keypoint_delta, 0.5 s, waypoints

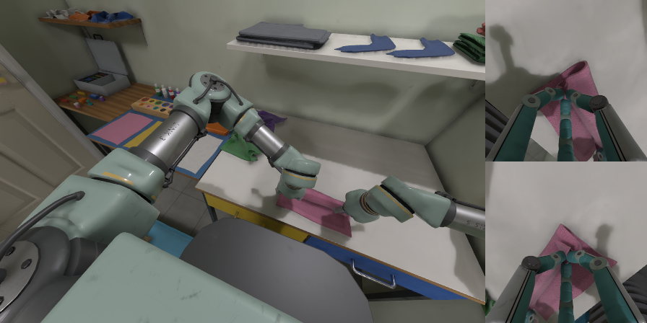R 353 524 249, 14 93 34, -35 37 -86, 4, tips 0 -9 146, 7 5 146, -11 7 145. L 172 524 323, 15 93 34, 35 -37 86, 4, tips 0 8 147, 10 -7 147, -9 -6 147. Base. Head 22 48. Camera 1320, 0 75 67, 100 0 0

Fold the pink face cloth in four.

R499503497503498506493505483t500522487i476485480m525485482 L499503500503497508490507478t500477485i473516479m527516479 B500500500 E499500
